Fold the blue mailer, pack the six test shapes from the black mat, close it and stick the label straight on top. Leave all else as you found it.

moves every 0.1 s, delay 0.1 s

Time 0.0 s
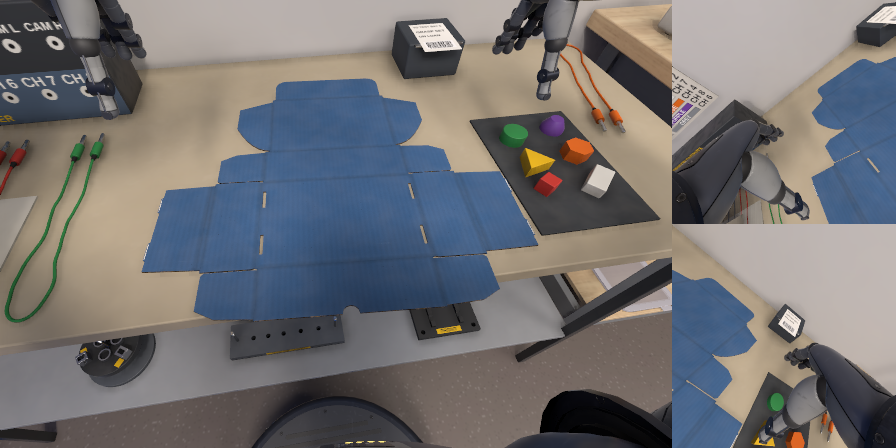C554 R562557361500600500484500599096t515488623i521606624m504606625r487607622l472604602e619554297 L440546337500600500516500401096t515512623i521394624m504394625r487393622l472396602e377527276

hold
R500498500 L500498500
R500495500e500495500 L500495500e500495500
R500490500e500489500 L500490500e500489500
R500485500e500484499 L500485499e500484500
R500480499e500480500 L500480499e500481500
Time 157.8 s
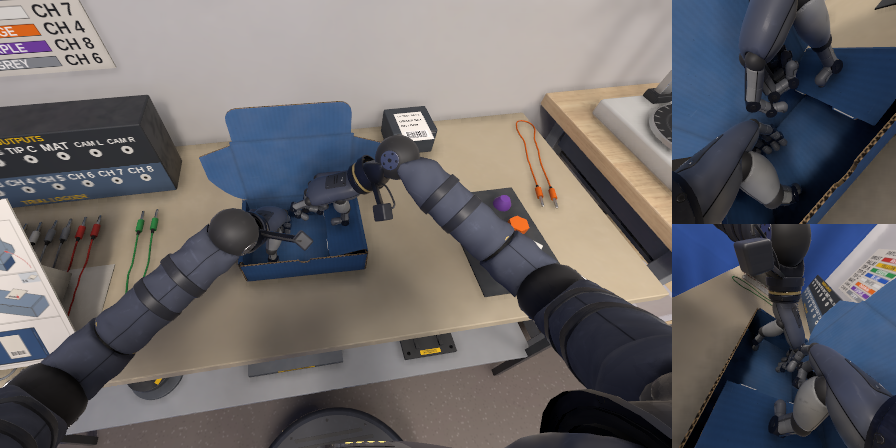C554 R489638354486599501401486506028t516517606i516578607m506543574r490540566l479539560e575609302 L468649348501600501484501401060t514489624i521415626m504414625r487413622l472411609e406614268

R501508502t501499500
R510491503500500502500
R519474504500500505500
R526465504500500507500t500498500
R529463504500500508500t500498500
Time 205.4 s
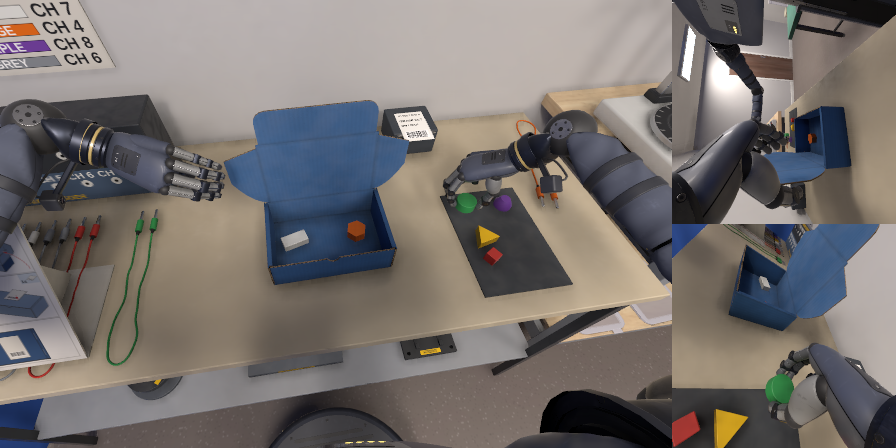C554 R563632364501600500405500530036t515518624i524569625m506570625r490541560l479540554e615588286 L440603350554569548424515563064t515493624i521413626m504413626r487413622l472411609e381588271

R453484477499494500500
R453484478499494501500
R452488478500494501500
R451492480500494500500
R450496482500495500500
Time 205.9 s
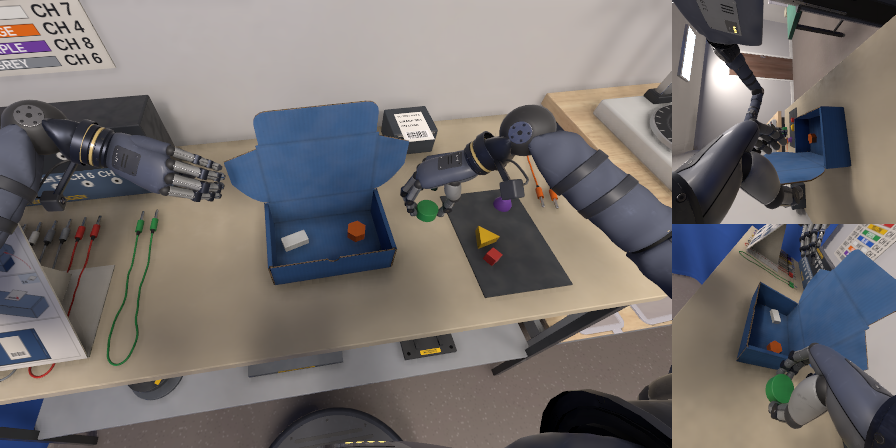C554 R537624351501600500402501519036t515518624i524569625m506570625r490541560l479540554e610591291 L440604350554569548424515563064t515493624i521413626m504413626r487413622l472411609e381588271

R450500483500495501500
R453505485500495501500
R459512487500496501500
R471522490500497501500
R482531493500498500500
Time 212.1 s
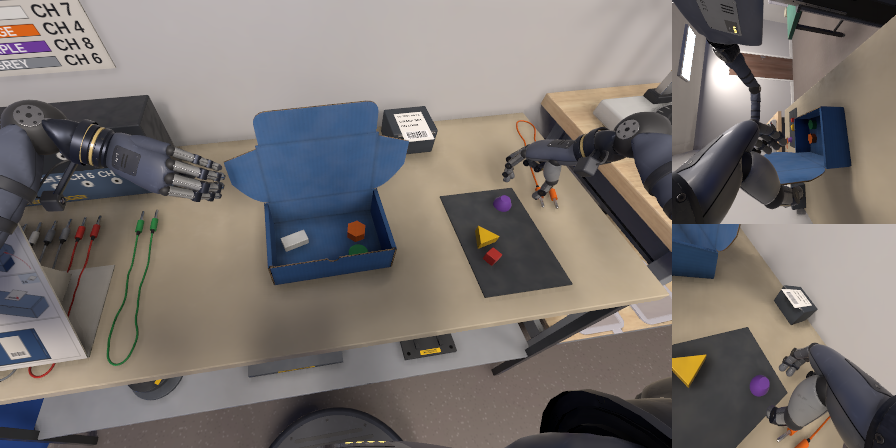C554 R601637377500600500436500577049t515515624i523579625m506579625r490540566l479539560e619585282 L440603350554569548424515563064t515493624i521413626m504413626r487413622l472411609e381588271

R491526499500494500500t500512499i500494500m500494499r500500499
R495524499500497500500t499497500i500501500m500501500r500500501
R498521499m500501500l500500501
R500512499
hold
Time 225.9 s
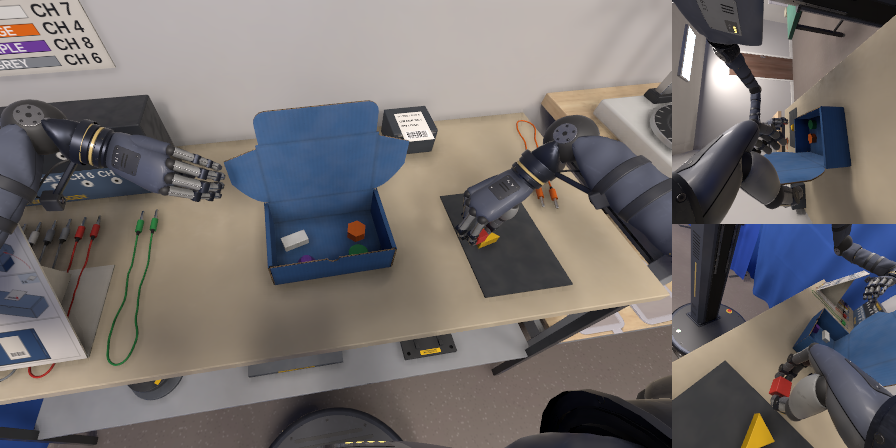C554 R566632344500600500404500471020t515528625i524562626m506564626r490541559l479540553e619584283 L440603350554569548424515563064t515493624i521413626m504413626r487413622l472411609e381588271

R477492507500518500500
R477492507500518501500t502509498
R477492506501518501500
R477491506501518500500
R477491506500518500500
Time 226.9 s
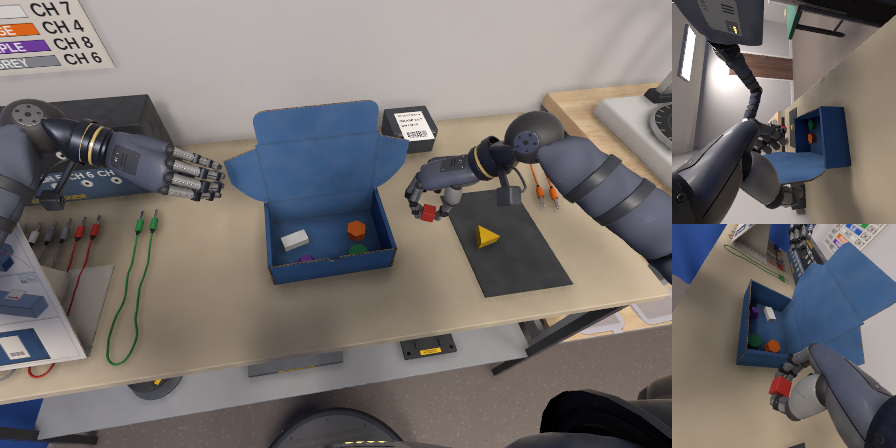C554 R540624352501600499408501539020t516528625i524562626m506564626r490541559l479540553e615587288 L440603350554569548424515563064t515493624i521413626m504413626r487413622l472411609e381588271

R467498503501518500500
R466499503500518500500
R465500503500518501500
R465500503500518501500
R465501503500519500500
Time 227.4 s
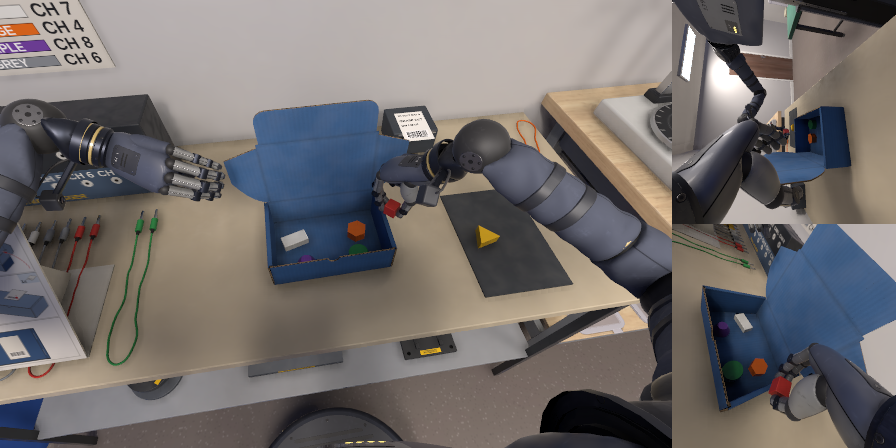C554 R522623353500600500427500568020t516528625i524562626m506564626r490541559l479540553e602596295 L440603350554569548424515563064t515493624i521413626m504413626r487413622l472411609e381588271

R465501503500519499500
R466501502500517500500
R470507502501515500500
R476514502501513500500
R484524501500509500500
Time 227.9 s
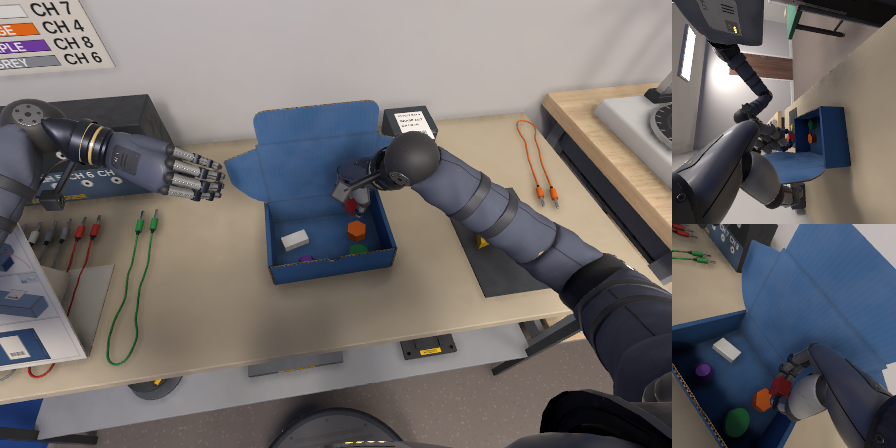C554 R504625355500600500452500588020t516528625i524562626m506564626r490541559l479540553e584604301 L440603350554569548424515563064t515493624i521413626m504413626r487413622l472411609e381588271

R490533501500505500500
R496536500
R499535499
R501530499
R500524500
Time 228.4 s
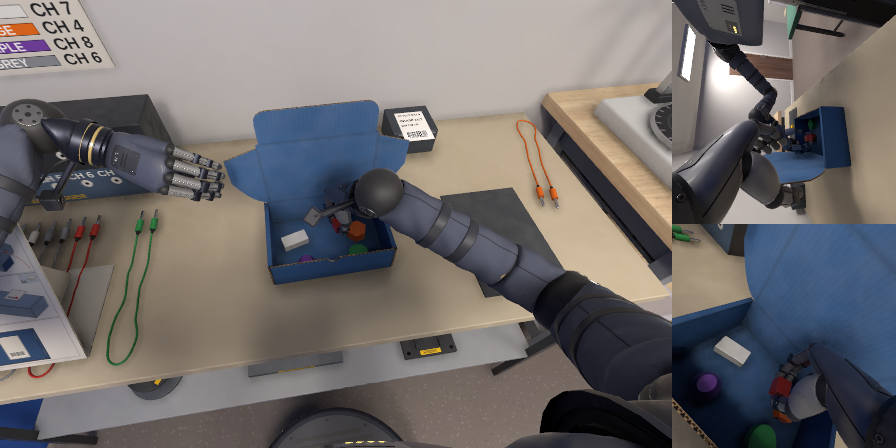C554 R500643355500600499458500591020t516528625i524562626m506564626r490541559l479540553e581611296 L440603350554569548424515563064t515493624i521413626m504413626r487413622l472411609e381588271

R500514500
hold
hold
hold
Rt500504499i500498499m500498499
Rt499500500i500499500m500499500
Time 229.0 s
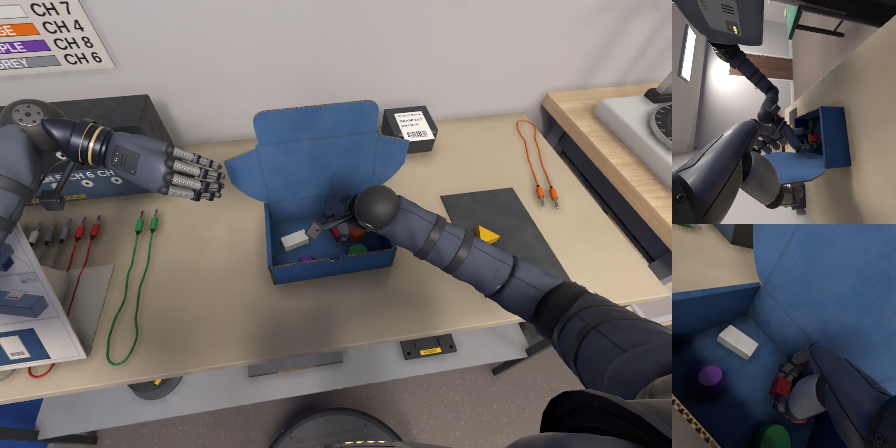C554 R500648355500600500458500591020t516528625i524562626m506564626r490541559l479540553e581612295 L440603350554569548424515563064t515493624i521413626m504413626r487413622l472411609e381588271

Rt500498500i500502500m500502500
Rt500497500i500503500m500503500
Rt500497500i500504500m500505500
Rt500494500i500509500m500508500r500500502l500500502
Rt500496500i500507500m500506500l500500503
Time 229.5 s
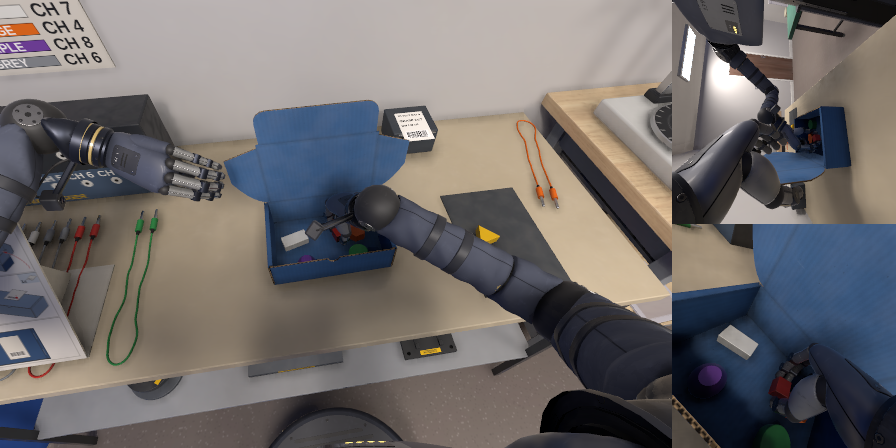C554 R500648355500600500458500591028t516524625i524566626m506568626r490541559l479540553e581612295 L440603350554569548424515563064t515493624i521413626m504413626r487413622l472411609e381588271

Rl500500503
Rt500500499r500500502l500500503
hold
Rr500500502
Rr500500502l500500501
R500493499
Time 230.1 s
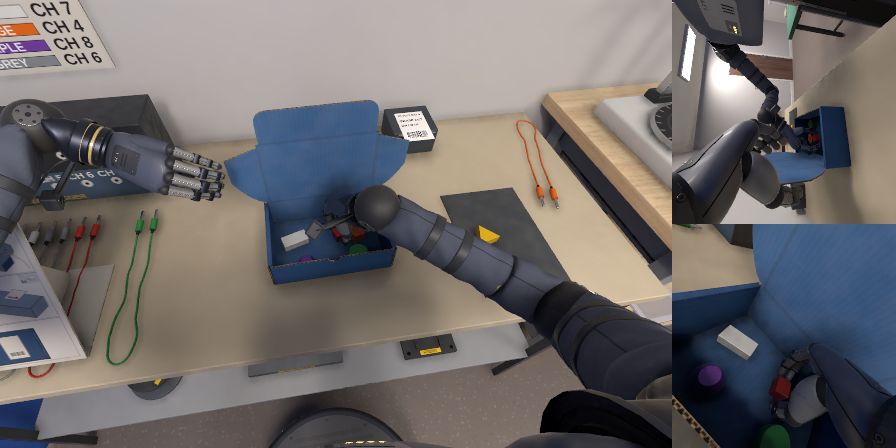C554 R500648355500600500458500591036t516521624i524572626m506572626r490541563l478540558e581612295 L440603350554569548424515563064t515493624i521413626m504413626r487413622l472411609e381588271

R500482498r499500502
R500472496l501499501
R500466493r500499501e501491510
R499462489r500499501e500489512
R499458487
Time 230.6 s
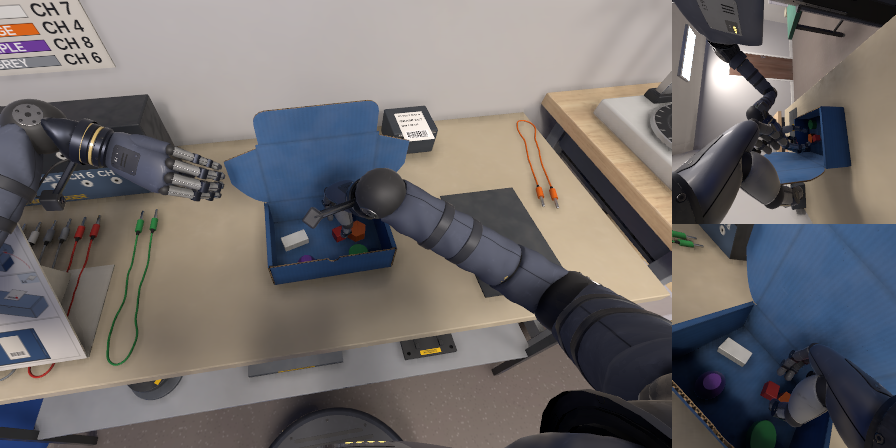C554 R500633352500600500458500591036t516521624i524572626m506573626r490540565l479539559e581608299 L440603350554569548424515563064t515493624i521413626m504413626r487413622l472411609e381588271

R510466489
R530482496
R546494501499501500500
R551497502
R549498502
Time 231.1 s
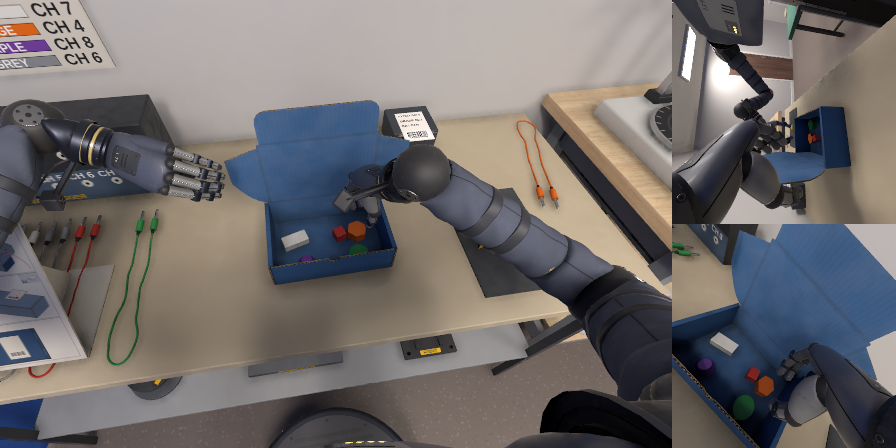C554 R517623350500600500459500591036t516521624i524572626m506573626r490540566l479539559e595602295 L440603350554569548424515563064t515493624i521413626m504413626r487413622l472411609e381588271

R548498502
R547500502
R548502502
R549505502
R549507503
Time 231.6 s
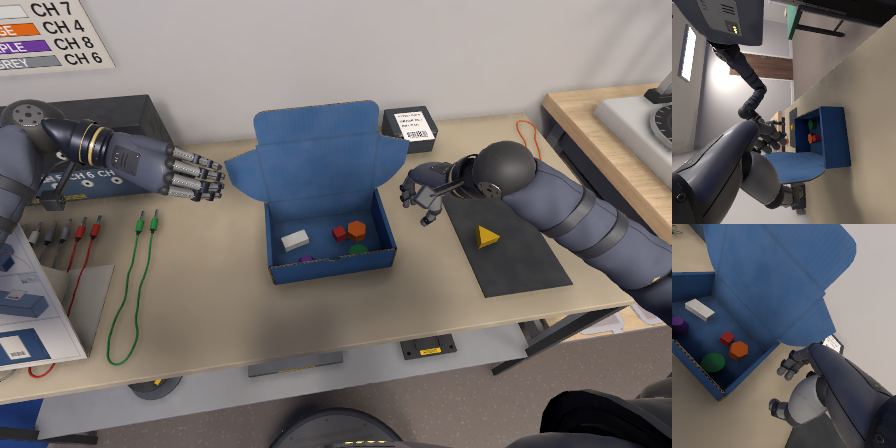C554 R543623351500600500459500591036t516521624i524572626m506573626r490540566l479539559e617591281 L440603350554569548424515563064t515493624i521413626m504413626r487413622l472411609e381588271

R548508503500501499500
R547509502e527463477
R547509502e524461478
R548509502
R548509502
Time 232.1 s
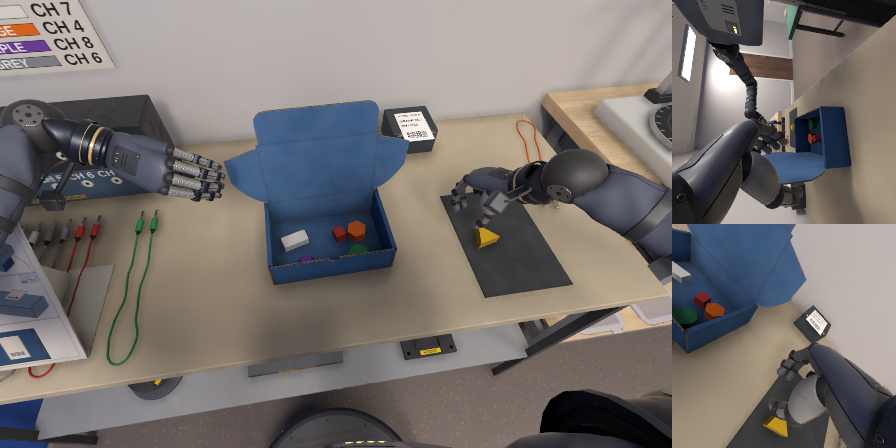C554 R570628352500600499459501591036t516521624i524572626m506573626r490540566l479539559e630571269 L440603350554569548424515563064t515493624i521413626m504413626r487413622l472411609e381588271

R548509502
R537507502
R517503501
R504500500500501500500
R500500499
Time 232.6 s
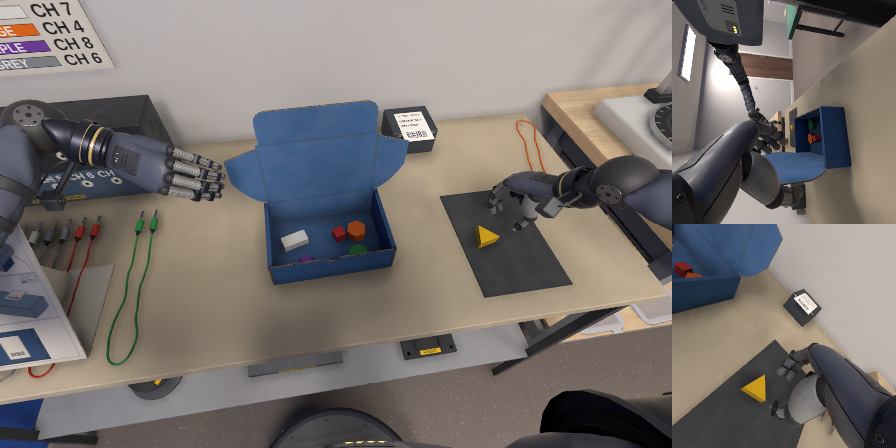C554 R585631353500600500460500592036t516521624i524572626m506573626r490540566l479539559e633559265 L440603350554569548424515563064t515493624i521413626m504413626r487413622l472411609e381588271

R499500499500500500500
hold
hold
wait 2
R499501500
hold
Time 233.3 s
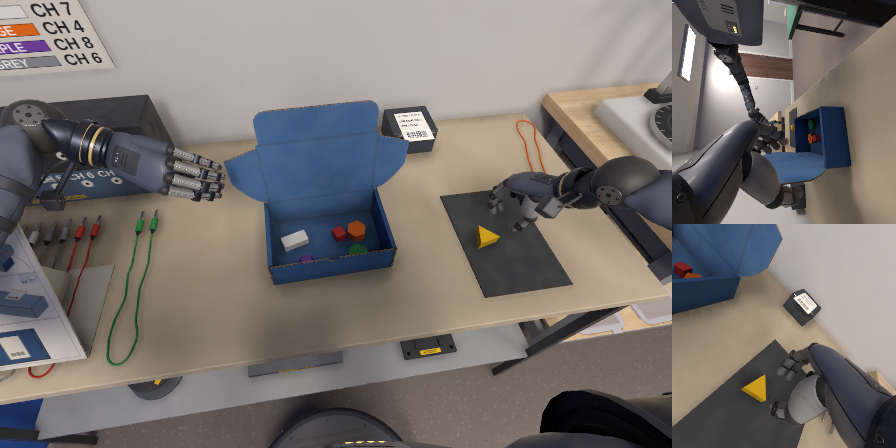C554 R584631353500600500460500592036t516521624i524572626m506573626r490540566l479539559e633559266 L440603350554569548424515563064t515493624i521413626m504413626r487413622l472411609e381588271

hold
hold
R500500500500493500500t499492500i500508500m500508500
R501500501500486500500t499489500i500511500m500511500
R501500502500483500500
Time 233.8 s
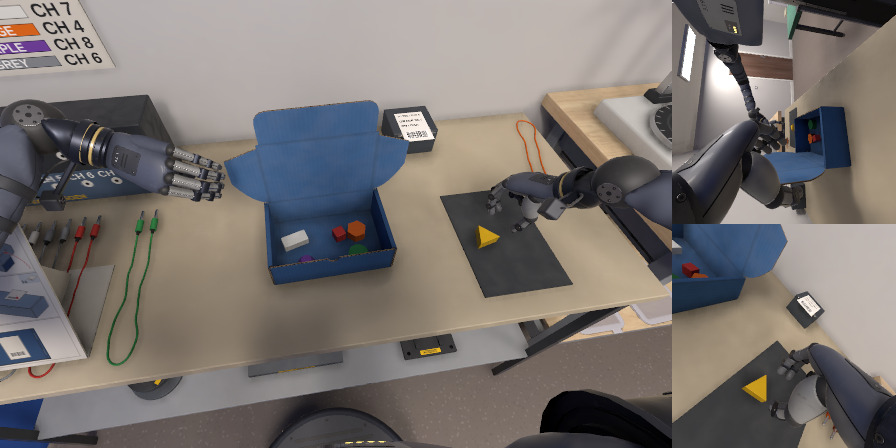C554 R585631353500600500451500587048t515516624i524578626m506579626r490540566l479539559e633560266 L440603350554569548424515563064t515493624i521413626m504413626r487413622l472411609e381588271

R500500503500483500500
R500500503500483500500
R500499502500483500500
R500499502500483500500
R500500502500483500500
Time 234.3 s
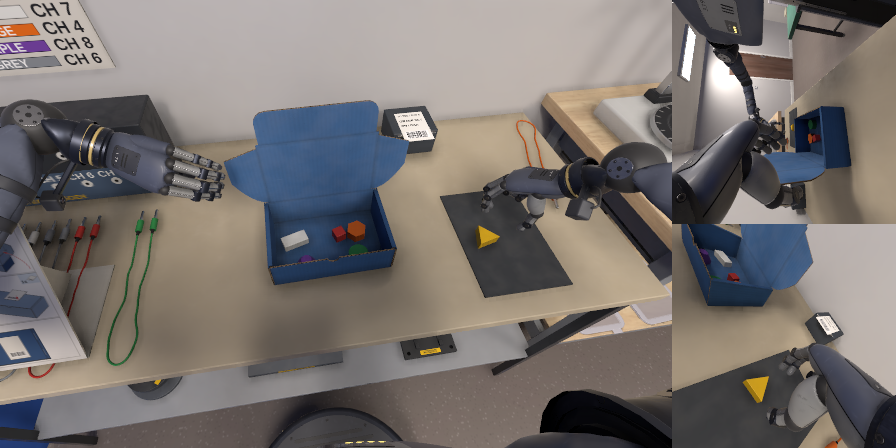C554 R585631355500600500425501567058t514511624i524583626m506583626r490540566l479539559e631568268 L440603350554569548424515563064t515493624i521413626m504413626r487413622l472411609e381588271

R500500502500483500500
R501500502500483500500
R500500502500483500500
R500500502500483500500
R500500502500483500500
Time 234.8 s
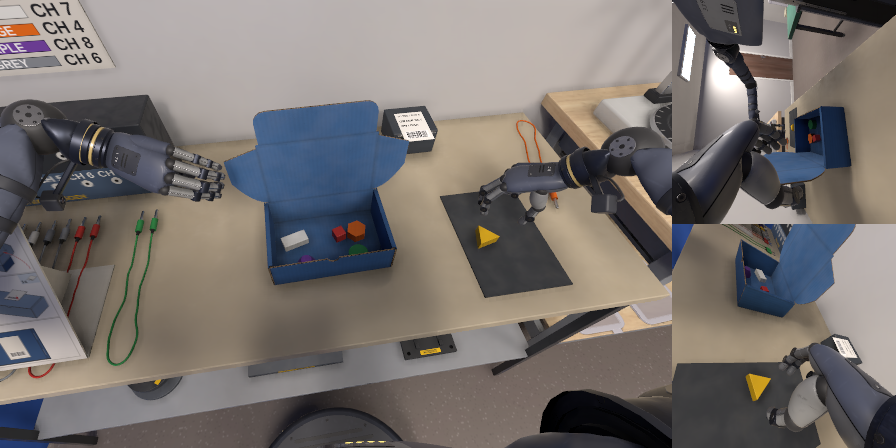C554 R585631356500600500408500539058t514511624i524583626m506583626r490540566l479539559e627576273 L440603350554569548424515563064t515493624i521413626m504413626r487413622l472411609e381588271

R500500502500483500500
R500500502500483500500
R500500502500485500500
R500499502500491500500
hold
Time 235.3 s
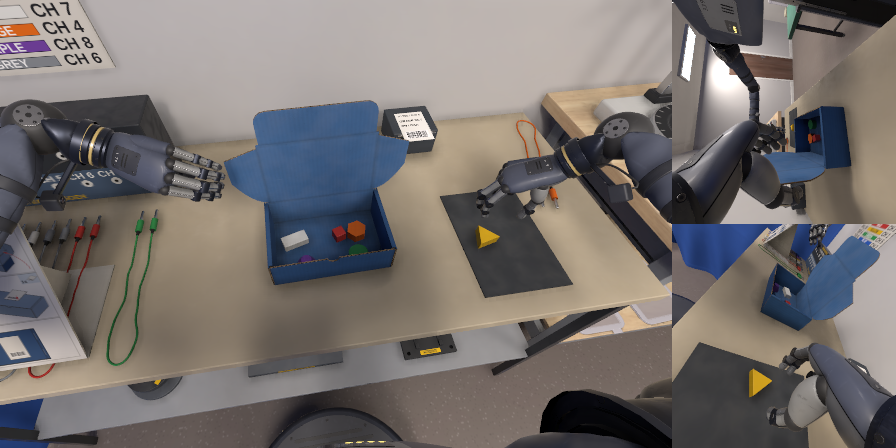C554 R585631357500600500401500513058t514511624i524583626m506583626r490540566l479539559e622581280 L440603350554569548424515563064t515493624i521413626m504413626r487413622l472411609e381588271

hold
hold
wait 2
R501501500
hold
hold
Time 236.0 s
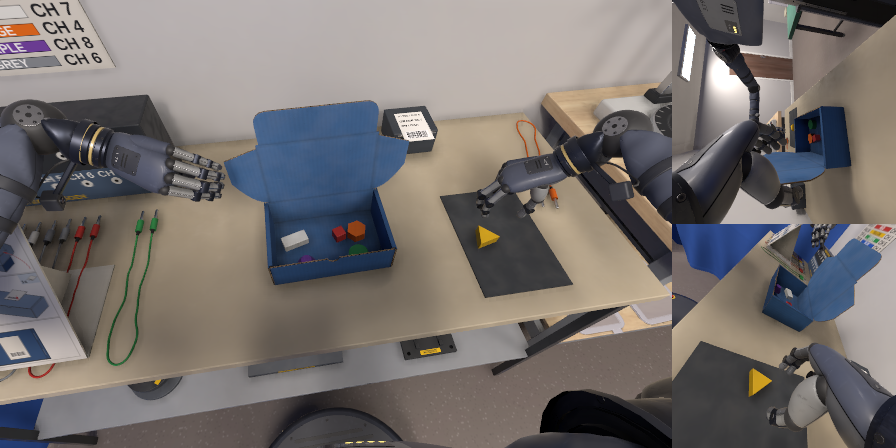C554 R585631357500600500401500513058t514511624i524583626m506583626r490540566l479539559e622581280 L440603350554569548424515563064t515493624i521413626m504413626r487413622l472411609e381588271

hold
R500500499500507500500m500499500
R500500498500514500500
R500499497500517500500
R501499497500517500500
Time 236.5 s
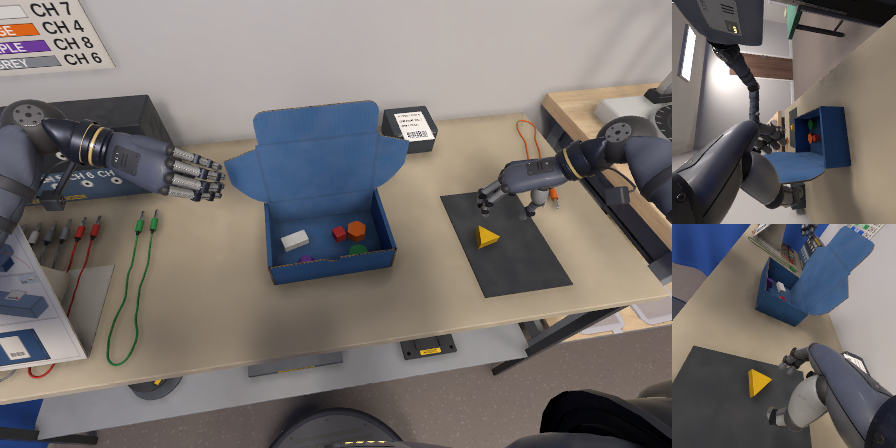C554 R585631356500600500404500529058t514510624i524583626m506583626r490540566l479539559e625579276 L440603350554569548424515563064t515493624i521413626m504413626r487413622l472411609e381588271

R500500498500517500500
R500500499500517500500
R501500498500517500500
R501500497500517500500
R500499497500517500500e508480492
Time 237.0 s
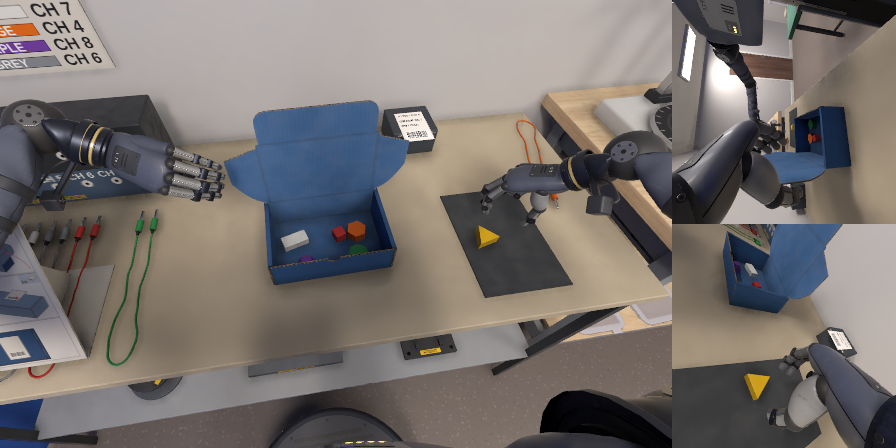C554 R586632355500600499419501559058t514510624i524583626m506583626r490540566l479539559e630572269 L440603350554569548424515563064t515493624i521413626m504413626r487413622l472411609e381588271

R500499498500517500500
R500500498500517500500
R500500498500517500500
R500500498500517500500
R501500497500517500500
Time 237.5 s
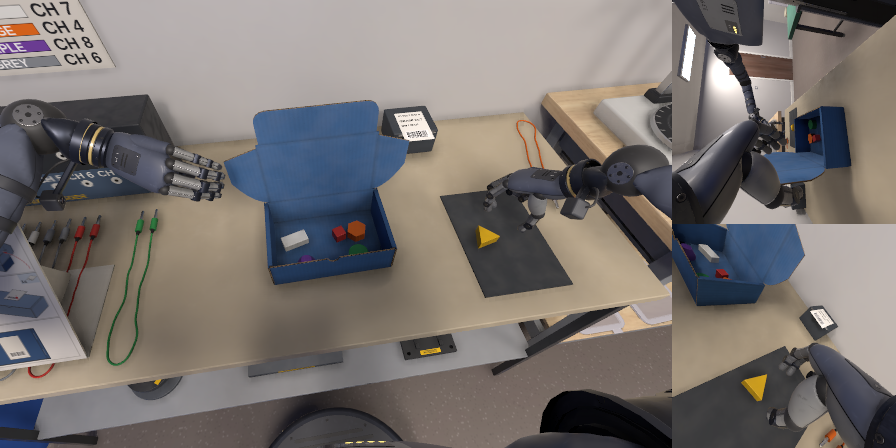C554 R586631354500600499442501581057t514510624i524583626m506583626r490540566l479539559e633562266 L440603350554569548424515563064t515493624i521413626m504413626r487413622l472411609e381588271

R501500497500517500500
R500500498500516500500
R499500499501510500500
hold
hold
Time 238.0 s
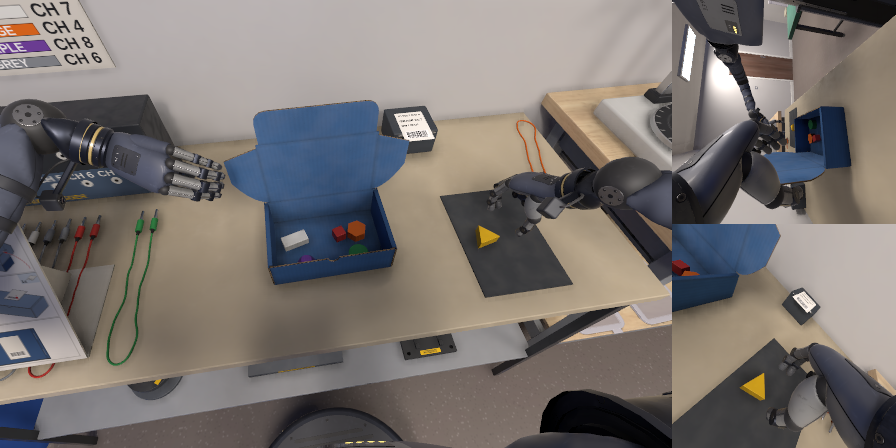C554 R586631353500600500461500592057t514510624i524583626m506583626r490540566l479539559e633558265 L440603350554569548424515563064t515493624i521413626m504413626r487413622l472411609e381588271

hold
R493512501500501500500
R486525501500502500500
R486529501
R491526501500501500500
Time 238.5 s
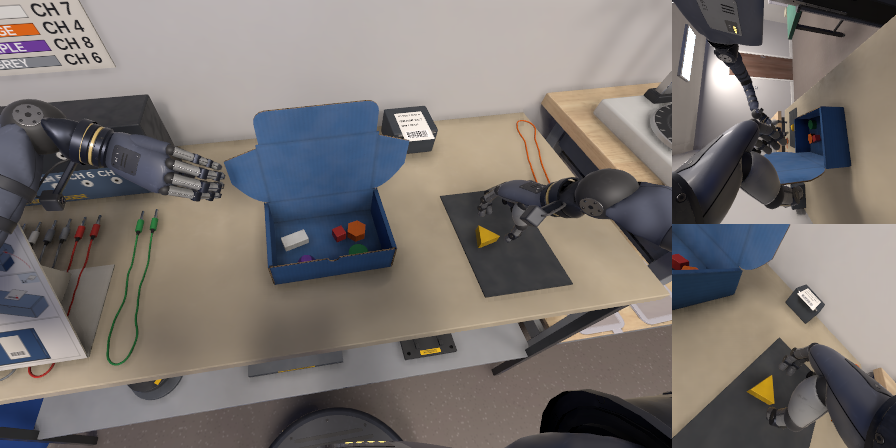C554 R581640354500600500462500593057t514510624i524583626m506583626r490540566l479539559e631569266 L440603350554569548424515563064t515493624i521413626m504413626r487413622l472411609e381588271

R495523500
R498520500
R500512500
R500504500
hold
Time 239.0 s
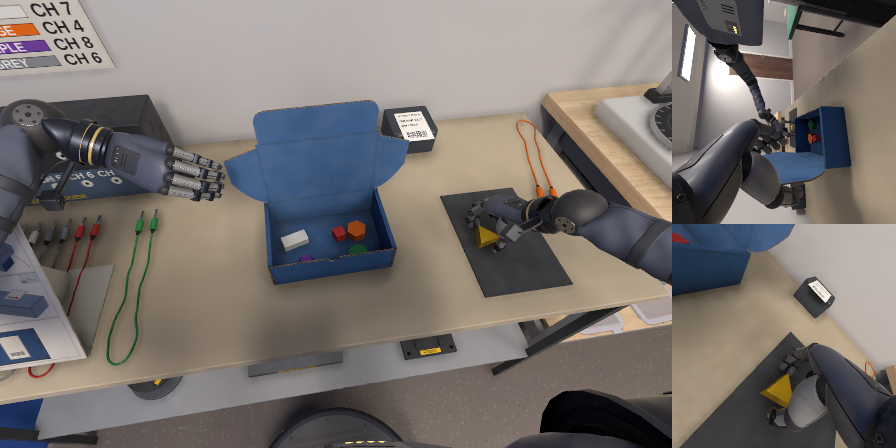C554 R580648354500600500463500593057t514510624i524583626m506582626r490540566l479539559e629576266 L440603350554569548424515563064t515493624i521413626m504413626r487413622l472411609e381588271

hold
Rt501505500i500495500m500495500
hold
Rt500505500m500495500
Rt500504500i500494500m500494500
Rt500504500i500494500m500494500
Rt500504500i500494500m500494500
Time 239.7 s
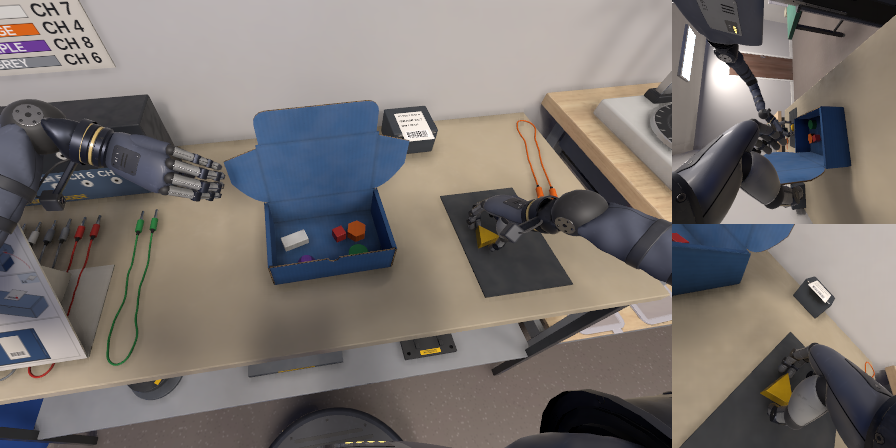C554 R580648354500600500463500593045t515516624i524576626m506576626r490540566l479539559e629576266 L440603350554569548424515563064t515493624i521413626m504413626r487413622l472411609e381588271

Rt500504500i500494500m500494500
Rt500504500i500494500m500494500
Rt500504500i500493500m500494500
Rt500504500i500493500m500494500
Rt500499500i500493499m500494499
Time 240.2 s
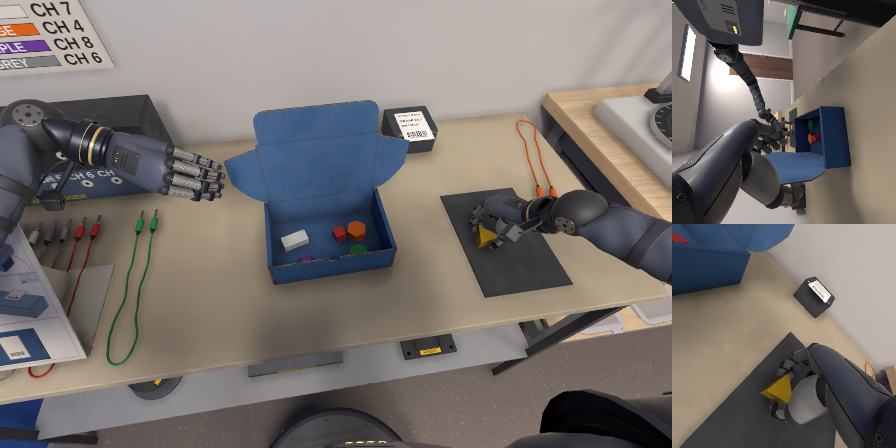C554 R580648354500600500463500593032t515521624i524568626m506568626r490540566l479539559e629576266 L440603350554569548424515563064t515493624i521413626m504413626r487413622l472411609e381588271

Ri499492499m500500499
Ri499492499
Rm500502500
Ri499493499
Rt500506500i499497499m500498500
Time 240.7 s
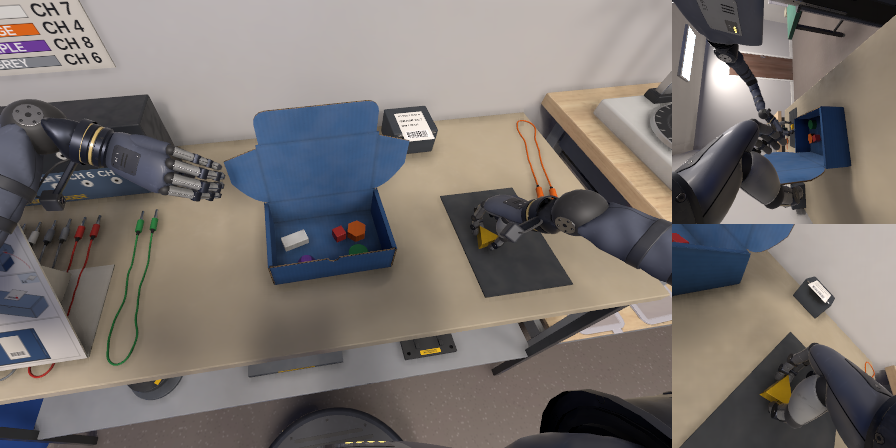C554 R580648354500600500463500593031t515518625i524562626m506567625r490540566l479539559e629576266 L440603350554569548424515563064t515493624i521413626m504413626r487413622l472411609e381588271

Rt501509499m500497499r500500497l500500498
Rm500497499
Rt501509499i499496499m500496499r500500497l501500497
Ri499495499r500500497
Rt501506499l501501498
R500501500m500497499r500501498
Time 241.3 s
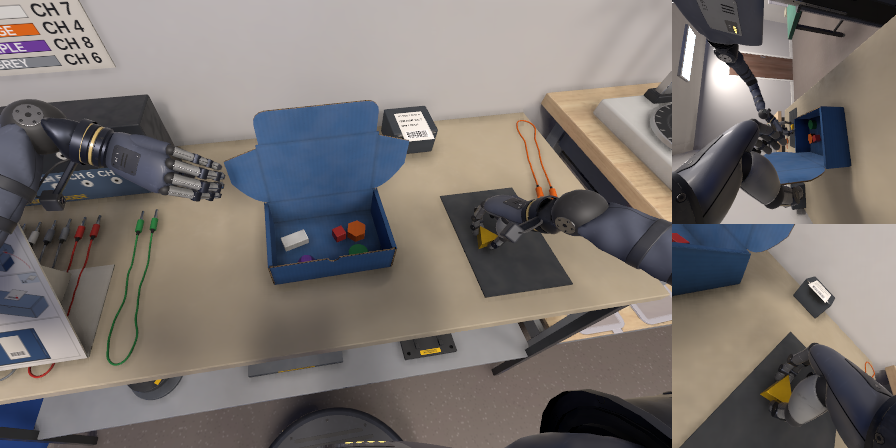C554 R580648354500600500463500593029t515519625i524562626m506566625r490540561l479540556e629576266 L440603350554569548424515563064t515493624i521413626m504413626r487413622l472411609e381588271

Rl500501499
Ri499496499
hold
Rt501508499
R500495500t501509499m500497499r500501499l500500499
R499485500
R495476500t500507499
R487473499
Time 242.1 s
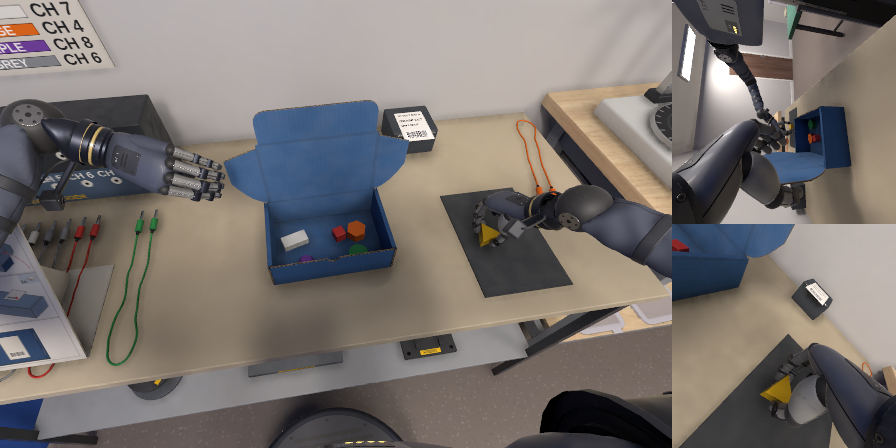C554 R579643354500600500463500593029t515520625i524562626m506566625r490542560l478540554e630573266 L440603350554569548424515563064t515493624i521413626m504413626r487413622l472411609e381588271

R477473499
R466476499500499500500r500500501l501500501
R458479498
R453481497499499500500
R450483498499498500500
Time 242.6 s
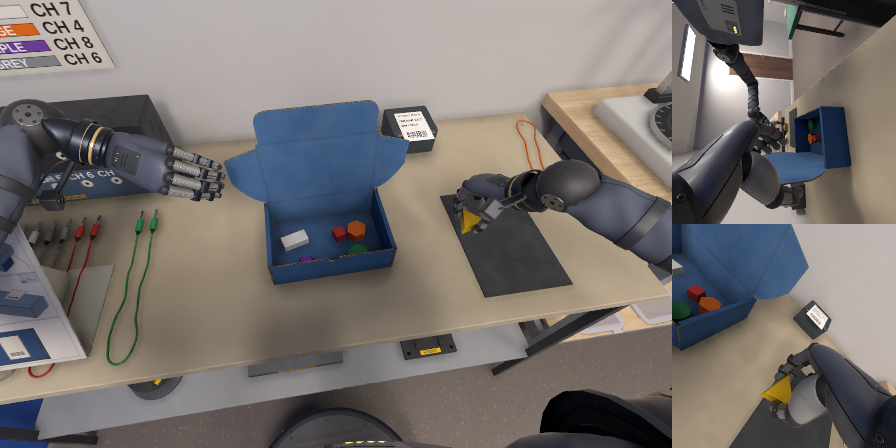C554 R560630353500600500462500593029t514520625i524562626m506566625r490542561l479540555e625581272 L440603350554569548424515563064t515493624i521413626m504413626r487413622l472411609e381588271

R449484498
R449486498500499500500
R449489498
R449494499500499500500
R448497500
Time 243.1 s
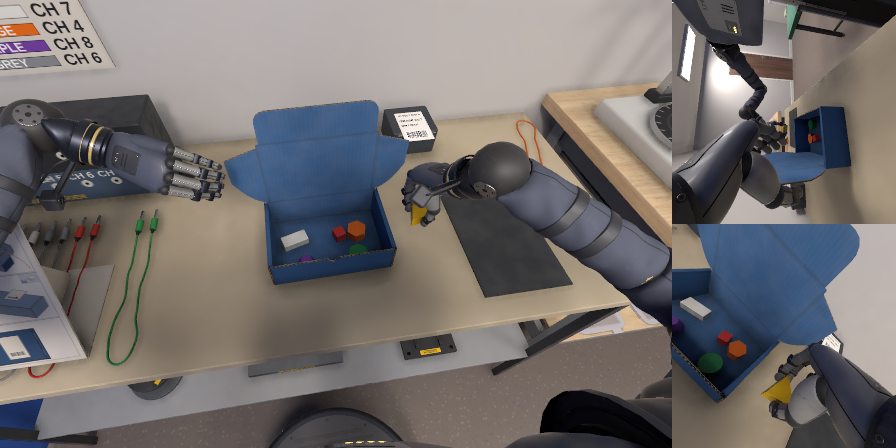C554 R532624352500600499460501592029t514520625i524562626m506566625r490542561l479540555e607597288 L440603350553569548424515563064t515493624i521413626m504413626r487413622l472411609e381588271

R448499500501499500500
R448500500
R447501500500499500500
R447501501
R451504501
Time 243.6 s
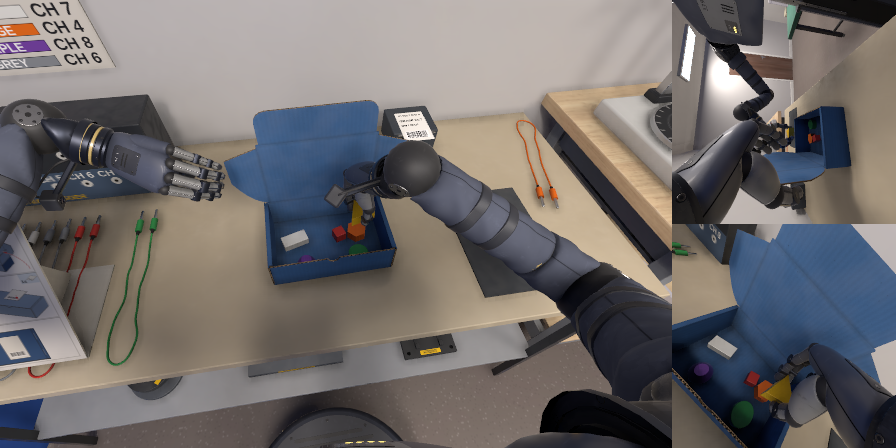C554 R503624352500600499459501591029t514520625i524562626m506566625r490542561l479540555e582606301 L440603350553569548424515563064t515493624i521413626m504413626r487413622l472411609e381588271

R458509500
R468518499t502507499e476506503
R479528499
R490534500
R497536500t501508499r500500499
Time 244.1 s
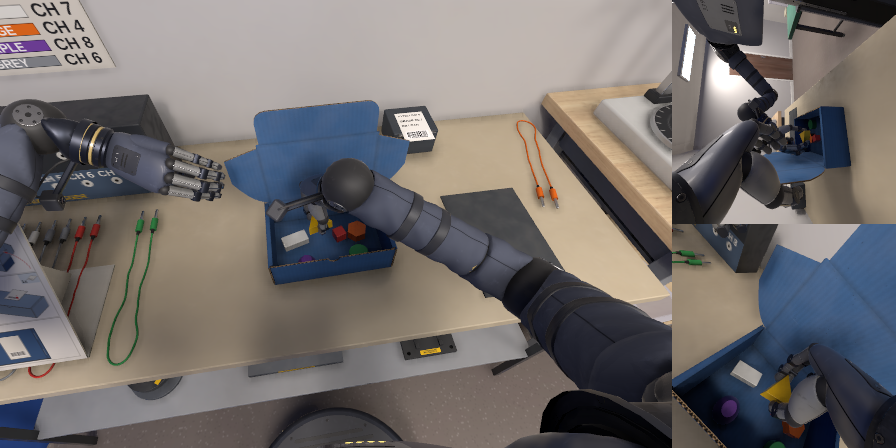C554 R488635352501600499459501591029t515519625i524562626m506566625r490542561l479540555e570610301 L440603350554569548424515563064t515493624i521413626m504413626r487413622l472411609e381588271

R500534500i499495498l500500499
R500529499
R500519499r500500499
R500508500
hold
